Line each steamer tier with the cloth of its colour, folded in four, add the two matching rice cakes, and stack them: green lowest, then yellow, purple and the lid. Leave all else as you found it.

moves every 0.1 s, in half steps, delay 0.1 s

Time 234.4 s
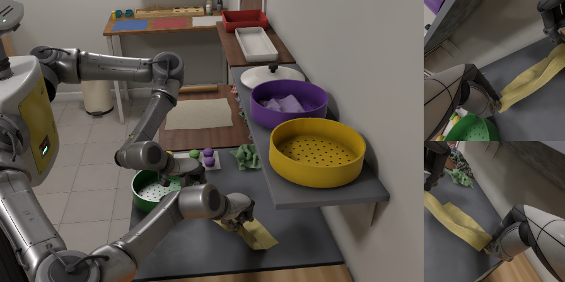C532 R516699457514598512569481570000t517543632i518559634m507548567r489546560e437646364 L486699494515598511418519446000t517457633i518441634m507452567r489453560e463630559

R489430494508498490500t500508497i501491497e485468481 L485432489509496492500t500490497e498394448
R489436494508496490500t500508497 L486436491509496492500t500490496e491398446
R492436494506498492500t500509497 L490434492507498493500t500490496e485404451
R490440495506500495500t500509497 L490438492506500495500t500490496e483414467
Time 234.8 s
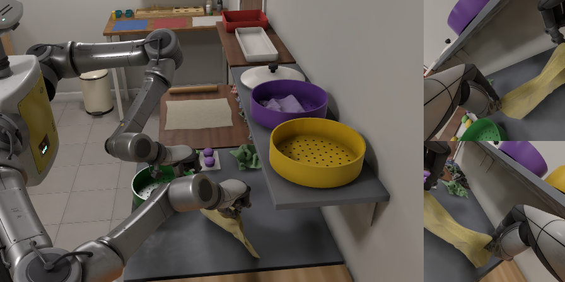C532 R515685455521596518566473570000t517543632i518559634m507548567r489546560e433639360 L484685491521596518421528446000t518456633i518441634m507452567r489453560e462608548

R492440497504500496500t500509497 L490440495504500496500t500490496e479420468
R490442495504500496500t500509497 L490444495504500496500t500490496e476422470
R490444495504500496500t500509497 L492444494503500494500t500490496e472424469
R492448497504500496500t500509497 L493448495504500496500t500490496e472432472
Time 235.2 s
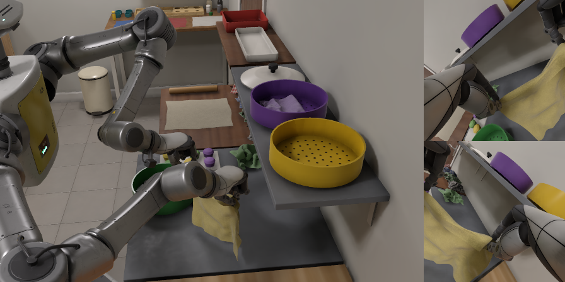C532 R513673454524595521565468569000t517543633i518559634m507548567r489546560e431633357 L482673490525595521422532447000t518456633i518441634m507452567r489453560e458590542

R494468500t500509497 L494466497503500497500t500490497e481458482
R496488501t500509497 Lt500490497
Rt500509497 Lt500490497
Rt500509497 Lt500490496
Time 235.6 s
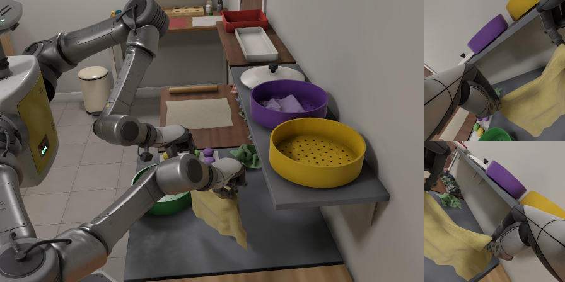C532 R513667453525594522564466569000t517543633i518559634m507548567r489546560e429629355 L482668489526594522422534447000t518456633i518441634m507452567r489453560e454580538

Rt500509497 L497498503t500490496
Rt501509497i502490497 Lt500490496
Rt501509497 Lt500490496
Rt501509497 Lt500490496
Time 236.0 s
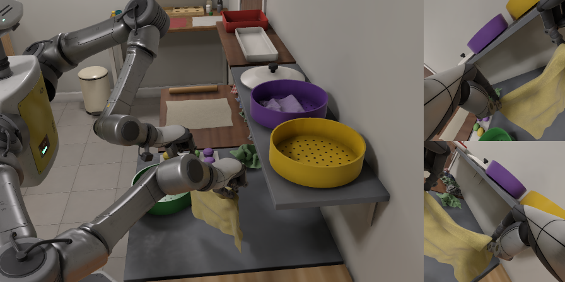C532 R513668453525594522564466569000t517543633i518559634m507548567r489546560e429629355 L482668489526594522422534447000t518456633i518441634m507452567r489453560e454580538

Rt500510497i501490496 Lt500490496
Rt500511497 Lt500490496
Rt501511497 Lt500490496
Rt501511496i502489496 Lt500490497
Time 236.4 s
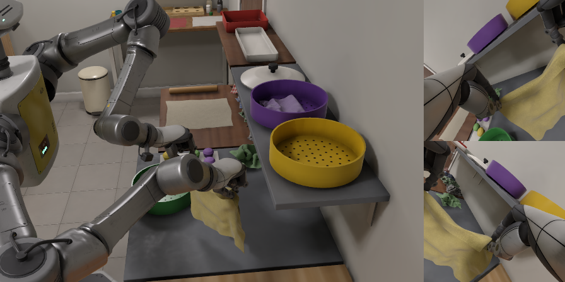C532 R513668453525594522564466569000t517543633i518559634m507548567r489546560e429629355 L482668489526594522422534447000t518456633i518441634m507452567r489453560e454580538

Rt501511496 Lt500490497
Rt501511496 Lt500490497
Rt501511496 Lt500490496
Rt501511496 Lt500490496
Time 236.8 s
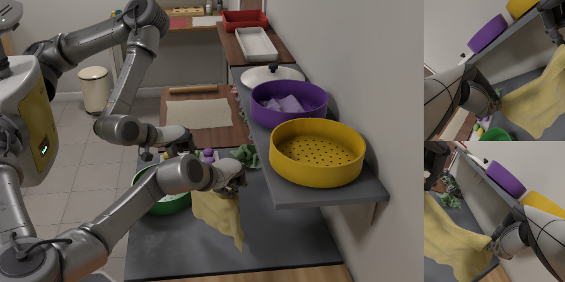C532 R513668453525594522564466569000t517543633i518559635m507548567r489546560e429629355 L482668489526594522422534447000t518456633i518441634m507452567r489453560e454580538

Rt501511496 Lt500490496
Rt501511496 Lt500490496
Rt501511496 Lt500490496
Rt501511496 Lt500490496
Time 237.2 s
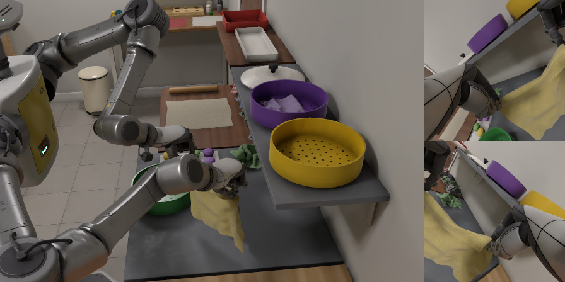C532 R513668453525594522564466569000t517543633i518559635m507548567r489546560e429629355 L482668489526594522422534447000t518456633i518441634m507452567r489453560e454580538

Rt501511496 Lt500490496
Rt501511496 Lt500490496
Rt501511496 Lt500490497
R498506504500500497500t501511496 L497508506t500490497
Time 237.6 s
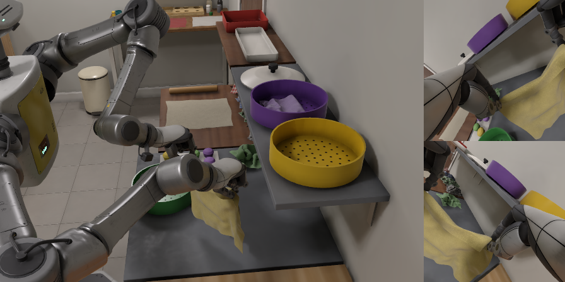C532 R513668453525594522564466569000t517543633i518559635m507548567r489546560e429629355 L482668489526594522422534447000t518457633i518441634m507452567r489453560e454580538

R501524510t501511496 L499524511501500499500t500490497
R502538514501500499500t501511496 L502538517t500490496
R505540517501500499500t501511496 L505540520500500497500t500490496
R510538520503500497500t501511496 L507538520502500496500t500490496
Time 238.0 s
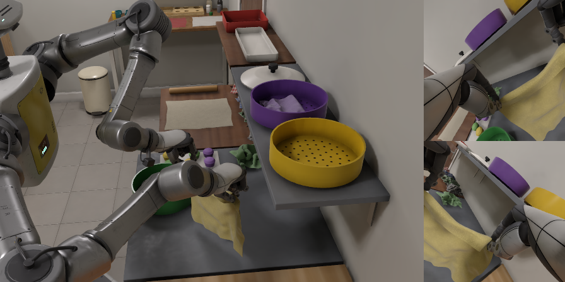C532 R514673455526594523564465569000t517543633i518559635m507548567r489546560e430634356 L483674491527594523422535447000t518456633i518441634m507452567r489453560e455583538

R514534522503500494500t501511496 L512536522504500496500t500490496
R519534524503500494500t501511496 L520532525504500496500t500490496
R527532527503500494500t501511496 L527532527503500494500t500490496e508522503
R532532530503500494500t501511496 L534532529503500494500t500490496
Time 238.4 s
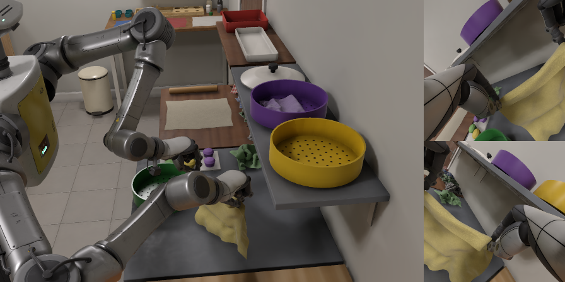C532 R518681459529592525563462568000t517543633i518559635m507548567r489546560e432643360 L486681496529592526423539448000t518456633i518441634m507452567r489453560e457589538

R534532529505500493500t501511496 L534532529503500494500t500490496
R534534529506500495500t501511496 L534534529503500494500t500490497
R534534529504500496500t501511496 L534534529503500494500t500490497
R534536531502500496500t501511496 L535536530t500490497
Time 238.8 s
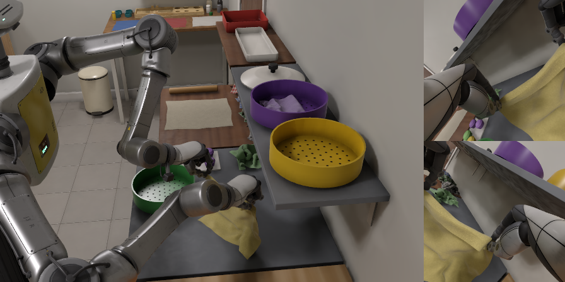C532 R526688465532590528561458567000t517543633i518559635m507548567r489546560e436653366 L494689502533590528425543449000t518456633i518441634m507452567r489453560e459594540

R534536531503500494500t501511496 L535538530502500496500t500490496
R534536531503502494500t501511496 L534538531503500494500t500490496e507532505
R532534530503502494500t501511496 L532534530503500494500t500490496e507532510
R531530528t501511496 L531528528t500490496e510542532
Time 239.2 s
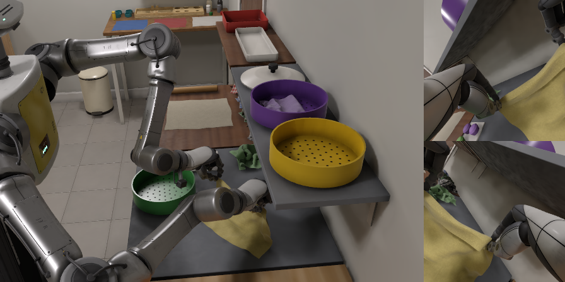C532 R534696471535589530560454566000t517543633i518559635m507548567r489546560e441661374 L503697508535589530426546450000t518456633i518441634m507452567r489453560e461601542

R531526528t501511496 L531524528t500490496e509544537
R531520528t501511496 L530522530t500490496
R528518526t501511496 L528520528t500490496e505530523
R526516523t501511496 L527516524t500490497e504536529
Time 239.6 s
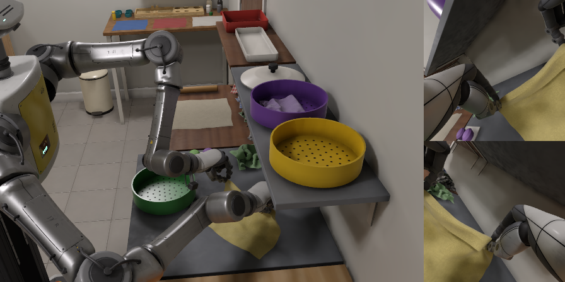C532 R541702477535588530560454565000t517543633i518559635m507548567r489546560e445666382 L510702514535588531427546450000t518456633i518441634m507452567r489453560e462608548

R524514524t501511496 L526514523t500490497e504536534
R519508518t501511496 L517510519t500490497
Rt501511496 L507504510t500490496
R498498504t501511496 Lt500490496
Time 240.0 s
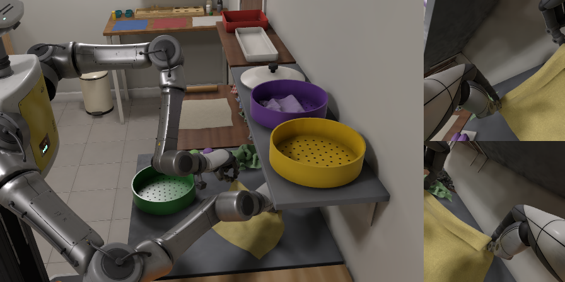C532 R546705481535588530560454565000t517543633i518559635m507548567r489546560e449667389 L514705518535589530427546450000t518456633i518441634m507452567r489453560e463613554

Rt501511496 Lt500490496
Rt501511496 Lt500490496
R499498501t501511496 Lt500490496
Rt501511496 L498498504t500490496
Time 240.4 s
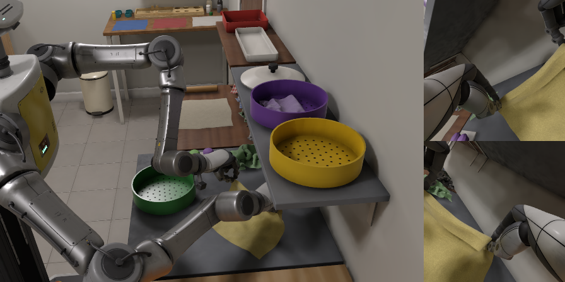C532 R546705481536588530560453565000t517543633i518559635m507548567r489546560e449667389 L514705517536588530427547450000t518456633i518441634m507452567r489453560e463614554

Rt501511496 Lt500490496
Rt501511496 Lt500490496
Rt501511496 Lt500490496
Rt501511496 Lt500490497
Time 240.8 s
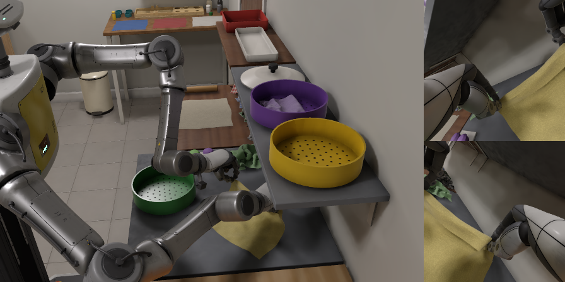C532 R546705481536588530560453565000t517543633i518559635m507548567r489546560e449667389 L514705518536588530427547450000t518456633i518441634m507452567r489453560e463614554

Rt501511496 Lt500490497
R494498500t501511496 L496498501t500490497
R485496489495500507500t501511496 L483496491497500506500t500490496
R474494477491500511500t501511496 L473494479491500511500t500490496
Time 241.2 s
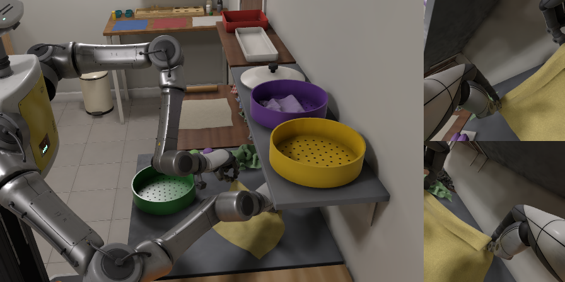C532 R545705480535589530560454565000t517543633i518559635m507548567r489546560e449667389 L514705518535589530427546450000t518456633i518441634m507452567r489453560e463614554

R469492472488500514500t501511496 L467492473488500514500t500490496
R466496471487500515500t501511496 L466496474487500515500t500490496
R467500473485498519500t501511496 L469502474485500516500t500490496
R472506474483498520500t501511496 L470508473483500520500t500490496e499498511
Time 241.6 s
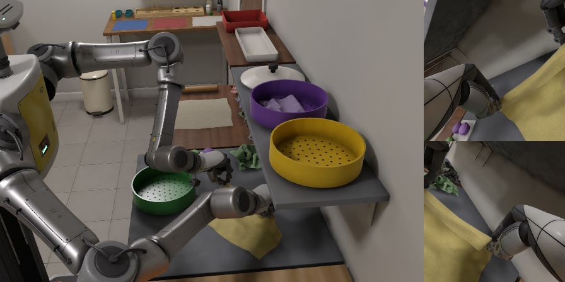C532 R539705474526594522564466569000t517543633i518559635m507548567r489546560e449660383 L507705511526594522422534447000t518456633i518441634m507452567r489453560e463612555

R472512474483500520500t501511496 L472514474482500522500t500490496e499500511
R472518474482500519500t501511496 L472518474482500519500t500490496
R470524476482500519500t501511496 L472524474484500518500t500490497
R474526477485500519500t501511496 L474528477485500516500t500490497
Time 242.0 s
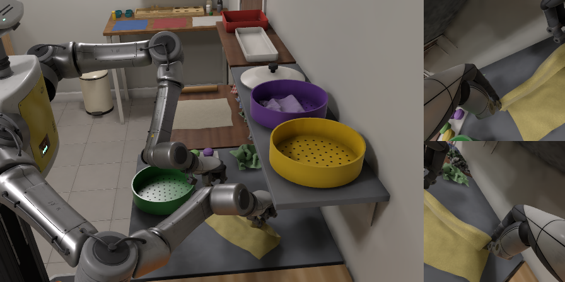C532 R533709468513599511567484572000t517543633i518559635m507548567r489546560e451650380 L501709505512599510419516444000t518456633i518441634m507452567r489453560e463612558

R478530482486500518500t501511496 L478532482485500516500t500490497
R482532486485500516500t501511496 L482532486485500516500t500490496
R489528494488500514500t501511496 L490528492488500514500t500490496
R496522498491500511500t501511496 L496524498491500511500t500490496
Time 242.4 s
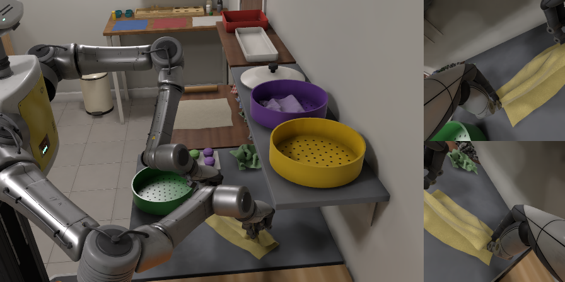C532 R528716463500600500569500573000t517543633i518559635m507548567r489546560e452647380 L497716501500600500418501443000t518456633i518441634m507452567r489453560e463618560

R499518501491500508500t501511496 L499520501492500510500t500490496
R499518501491500508500t501511496 L499518501491500508500t500490496e498512513
R499516501494500505500t501511496e515496519 L500516503t500490497e498510504
R500514503t501511496 L500516503t500490497
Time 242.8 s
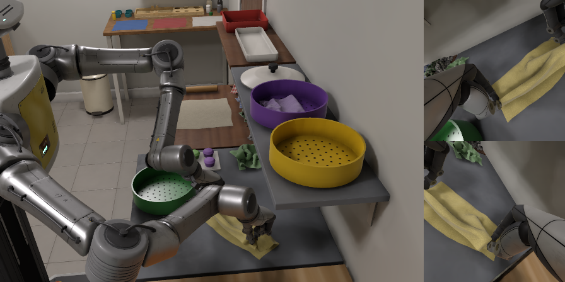C532 R528720463494600495568508572000t517543633i518559635m507548567r489546560e455647384 L497720500494600495418492443000t518456633i518441634m507452567r489453560e463621563

R501514504t501511496 L500514503t500490497
R501514504t501511496 L501514504t500490496
R501506504t501511496 Lt500490496
Rt501511496 L498502504t500490496
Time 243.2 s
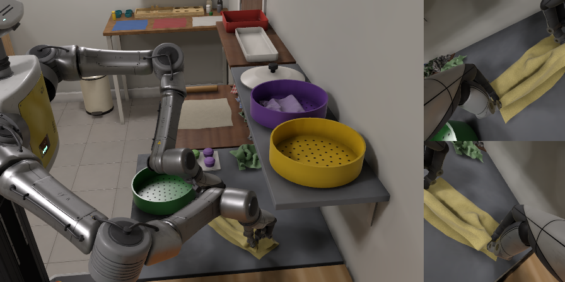C532 R529723463493600494569509572000t517543633i518559635m507548567r489546560e456647386 L497724501494600495418492443000t518456633i518441634m507452567r489453560e463623562

Rt501511496 Lt500490496
Rt501511496 Lt500490496
Rt501511496 Lt500490497
Rt501511496 Lt500490497
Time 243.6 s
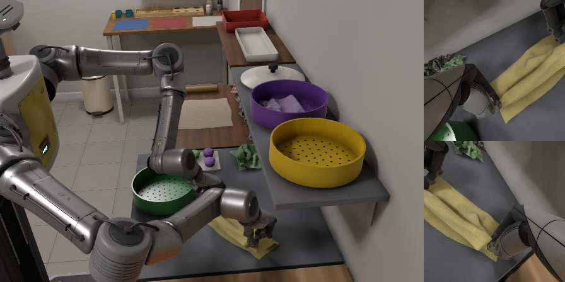C532 R529723463494600494568509572000t517543633i518559635m507548567r489546560e456647386 L497724501494600495418492443000t518456633i518441634m507452567r489453560e463624563

Rt501511496 Lt500490497
Rt501511496 L499496501t500490496
Rt501511496 Lt500490496
Rt501511496 L497498500t500490496
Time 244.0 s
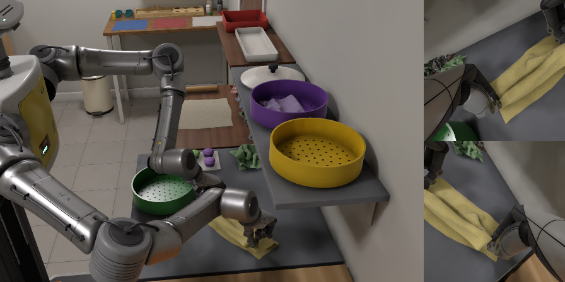C532 R529723463493600494568509572000t517543633i518559635m507548567r489546560e456647386 L497724501494600495418492443000t518456633i518441634m507452567r489453560e463624563

Rt501511496 Lt500490496
Rt501511496 Lt500490496
Rt501511496 L499498501t500490496
R499500501501500499500t501511496 L496500498501500499500t500490497
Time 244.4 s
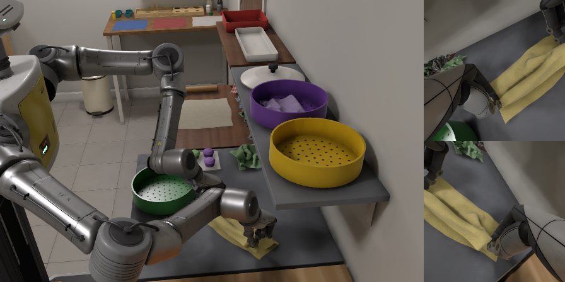C532 R529723463494600494568509572000t517543633i518559635m507548567r489546560e456647386 L497724501494600495418492443000t518456633i518441634m507452567r489453560e463624562

R503504500505504493500t501511496 L490502492504502496500t500490497
R504506499506506492500t501511496 L488506489506502492500t500490496
R504506499508508490500t501511496 L491506490508500490500t500490496
R503506500506506492500t501511496 L493506495506498492500t500490496
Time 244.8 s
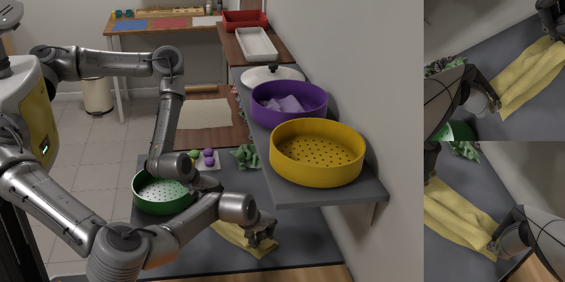C532 R530724463497600498571503571000t517543633i518559635m507548567r489546560e455650385 L496725499498600498418497443000t518456633i518441634m507452567r489453560e463625560

R501506501t501511496 L496506498t500490496
R501506501t501511496 L497508503t500490496
R500506500t501511496 L498508504t500490496
R497504500t501511496 L497506503t500490496
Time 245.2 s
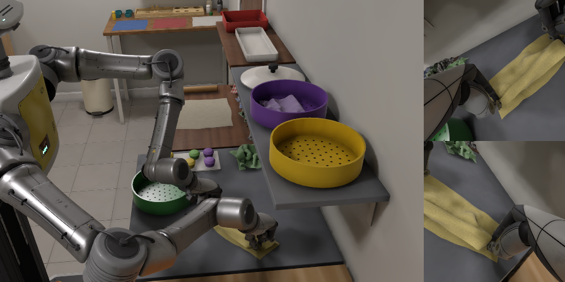C532 R531726463500600500572500569000t517543633i518559635m507548567r489546560e453653384 L496726499501600500418500443000t518456633i518441634m507452567r489453560e463627557

R497502500t501511496 Lt500490497
Rt501511496 Lt500490497
Rt501511496 Lt500490497
Rt501511496 Lt500490496
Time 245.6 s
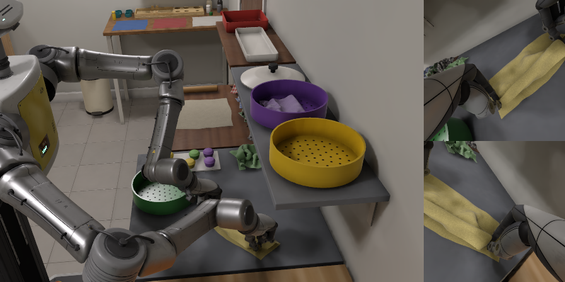C532 R531727463500600500572500569000t517543633i518559635m507548567r489546560e453653385 L496727499501600500418501443000t518456633i518441634m507452567r489453560e463627557

R500500500t500509497i501490497m500500501r500500501 Lt500492497i501509497m500500501r500501501
R503500497t499502499i500497499m500500504r500498505 L497502500t499500499i500502499m500501505r500502504
R503500494t499496500i499504500m500499509r500497507 L496502498t499506501i499496501m499501510r500504508
R505500493t498490501i498510501m500499507r500499506 L494502500t498512501i498490501m499501507r500502507
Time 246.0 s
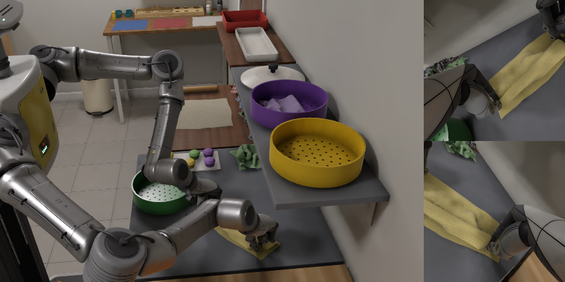C532 R532727463500600500572500569000t517542633i518559635m507548570r489545563e453653385 L496727498501600500418501443000t517457633i518441634m507453570r489455563e463627557

R505498493t499493501i499507501r500499506 L494502500t498510502i498492502r500501506
R503498494t498490502i499507501m500500502r500500505 L494502500t498510501i498488501m500500502r500500504
R503500494t498492501i499505500m500500502r500499504 L494502500t500503500i499491501m500500502
R503500494t498489501i499509500m500500502 L494502500t499505500i498487501m500500502
